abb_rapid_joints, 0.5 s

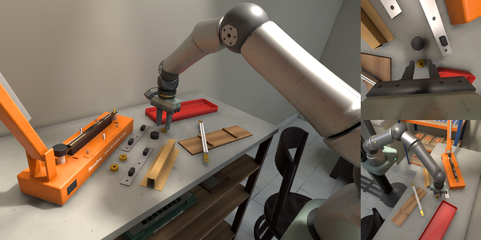R joints -6 56 -21 72 21 55 -116, 679 -64 37, 0 0 -100, 99 14 0, 34. Torso joints 546. Base. Camera 107 484 465, 59 -67 -45, -70 -71 13
MoveAbsJ [-6.4,56.3,-21.1,72.5,21.4,54.7,-116.4], vmax, fine, tool0;
g_MoveTo 33.7;
Set_torso [546.1];
Set_base [0.0,0.0,0.0];

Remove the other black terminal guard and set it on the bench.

MoveAbsJ [-18.6,52.0,-24.9,76.0,23.0,57.2,-97.4], vmax, fine, tool0;
g_MoveTo 43.7;
Set_torso [545.1];
Set_base [-0.1,0.0,0.0];
